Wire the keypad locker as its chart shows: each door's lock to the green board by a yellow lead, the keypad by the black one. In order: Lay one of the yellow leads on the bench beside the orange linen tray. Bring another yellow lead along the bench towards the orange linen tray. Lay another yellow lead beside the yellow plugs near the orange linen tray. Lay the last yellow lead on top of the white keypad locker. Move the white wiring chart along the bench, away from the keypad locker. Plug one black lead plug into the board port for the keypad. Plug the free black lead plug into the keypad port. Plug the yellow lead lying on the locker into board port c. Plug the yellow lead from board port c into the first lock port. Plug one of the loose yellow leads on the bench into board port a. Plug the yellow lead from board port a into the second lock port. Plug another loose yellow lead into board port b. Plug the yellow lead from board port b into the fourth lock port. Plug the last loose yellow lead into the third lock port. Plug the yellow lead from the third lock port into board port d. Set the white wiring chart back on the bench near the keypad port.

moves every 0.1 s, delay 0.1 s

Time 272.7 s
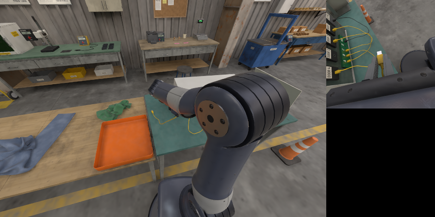C545 R539608350572569505505502400015e532531281 E500545

R519457509501482495500
R518457509501481495500
R518459509501481495500
R518463510501482495500
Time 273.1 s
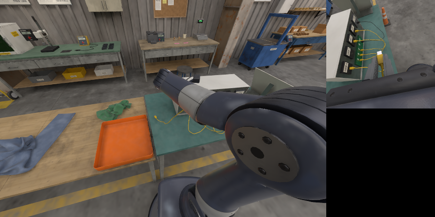C545 R546590354572564527533502406015e539528268 E500545

R518469511501482495500
R519483514501482496500
R520497517501482496500
R520513519501482497500
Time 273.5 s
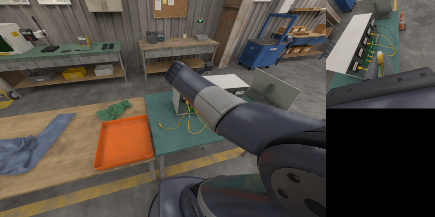C545 R554579360566559546557501418015e544528257 E500545

R520525520500482499500
R520533520500482500500
R519538520500482500500
R518539520500482500500
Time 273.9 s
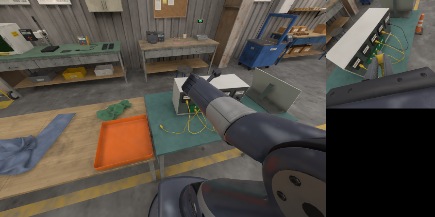C545 R562590369553557563577499436015e544528254 E500545

R518539521500483501500
R517539522499483501500
R516540523499482500500
R514540525499482500500
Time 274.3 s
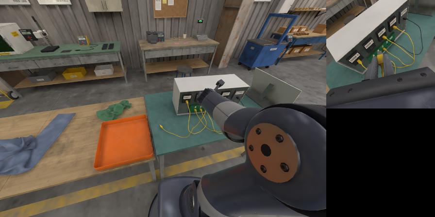C545 R569606379535557574591499458015e542528262 E500545

R513541527498482500500
R511541529498482500500
R509542529498481501500
R508541529499481502500
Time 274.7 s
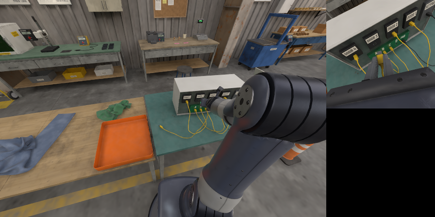C545 R574624391514559580599497485015e548531282 E500545

R508539528500483502500
R506535528501485502500
R504529527502488502500
R502522524502492502500
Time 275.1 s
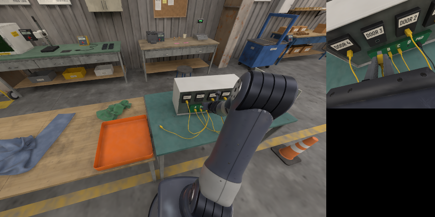C545 R576639404493559581600499510015e559540302 E500545

R500516522501495501500
R499510518500497501500
R498505514
R498501507
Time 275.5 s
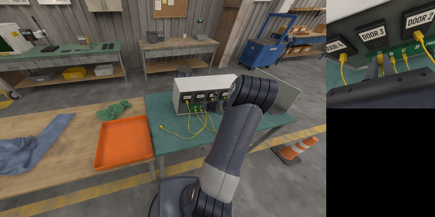C545 R575646413486558580599501517015e564548313 E500545

R499500502
hold
hold
R500499500
R499499502
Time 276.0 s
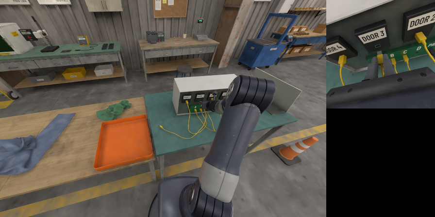C545 R575646414486558580599501517015e564549315 E500545

R499499504501500499500
R499499505
R499499505
R499499505
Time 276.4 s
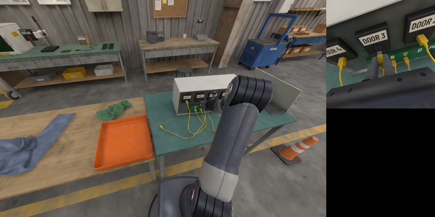C545 R575646417486557581599500517015e563550316 E500545

R499499505
R499499504
R499499504
R499499505
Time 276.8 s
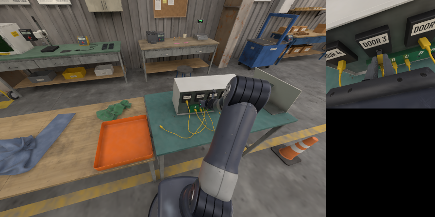C545 R574646419486557581599500517015e563551317 E500545

R499499505
R499500506
R499500507
R499500507
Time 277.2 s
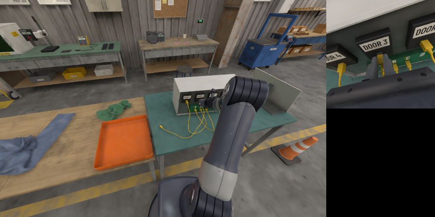C545 R574646421486557581599500517015e563552318 E500545

R499500508
R499500510
R499500511
hold
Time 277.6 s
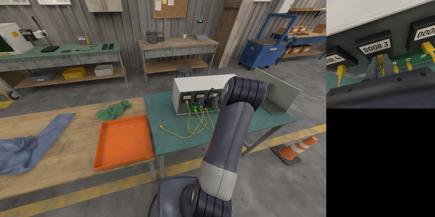C545 R573646423486558580599500517015e563552319 E500545

hold
R500500504
R500500502
R500500499
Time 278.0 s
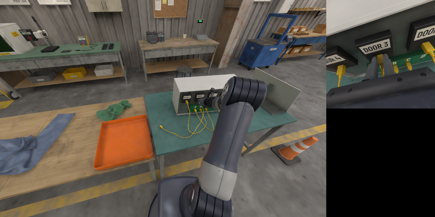C545 R573646423486558580599500517015e563552319 E500545

R500500497
hold
hold
R500499497500500500512
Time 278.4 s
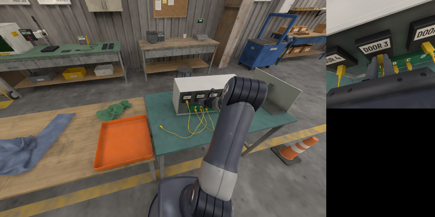C545 R573646422486557581599500517015e563552318 E500545

hold
hold
hold
hold
R501498498
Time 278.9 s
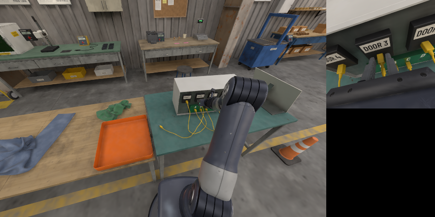C545 R574646422486557581599500517027e563552318 E500545

R501496495
R501493490
R501490487
R497489483500499500500
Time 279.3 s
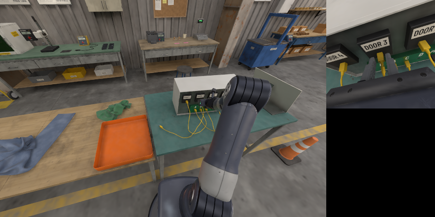C545 R574644419486557581599500517027e563550316 E500545

R492489480500498500500
R482490478499495500500
R472492478499493500500
R461495478500490500500
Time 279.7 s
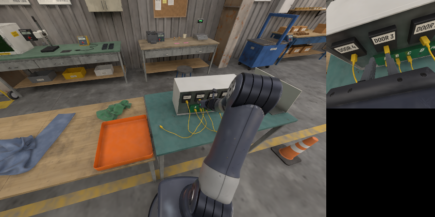C545 R569639410482558580598500522027e561545310 E500545

R453498478500488500500
R449501478500487500500
R448505478500487501504
R450511480500487501500
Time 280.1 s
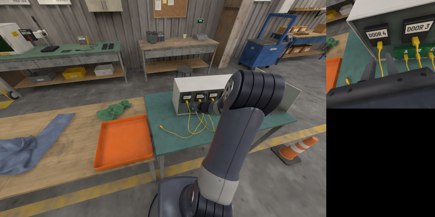C545 R549639400469557576592500538027e555540305 E500545

R452517482500486500507
R454524484499486500500
R456530485499487501506
R457533486500487501500
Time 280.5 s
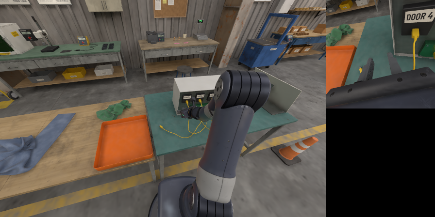C545 R529648392455558568583500555041e550541308 E500545

R457535486500486500507
R458534487500487500500
R460534488500488500504
R464535490500489500500
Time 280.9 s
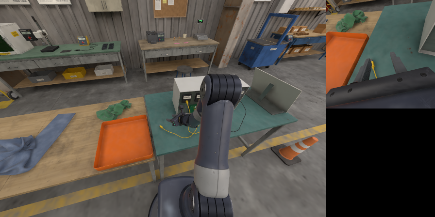C545 R510663386443558558571500570053e545550319 E500545

R469534491500490501500
R477531494500493501500
R484525497500496500500
R490519498
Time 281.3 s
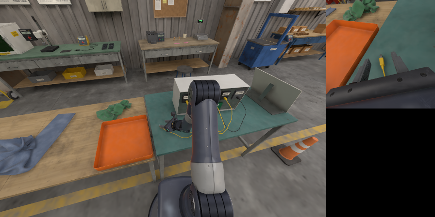C545 R498677383435558550562500579053e539561331 E500545

R496513500500499500500
R499506500
hold
R501499499
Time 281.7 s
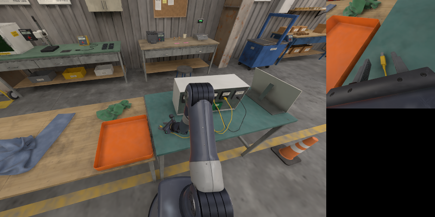C545 R496682383435558549560500580053e537567335 E500545

hold
R501500499500500500480
R500501500500499500500
R500503501501497500500
R500504502501497500500
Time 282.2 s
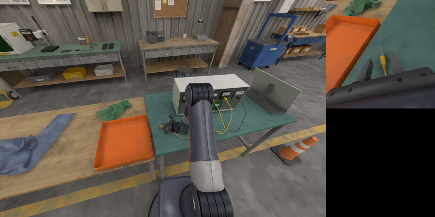C545 R496683383434558549560500580038e537567335 E500545

R500504502500497500500
R500504501
R500505500
R500505499
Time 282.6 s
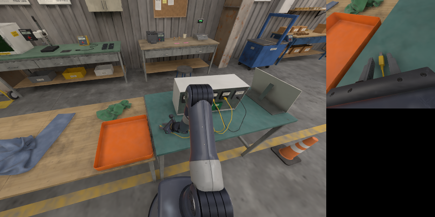C545 R495685384433558546557500582033e537569337 E500545

R501505499
R501505499
R501505499
R500505500
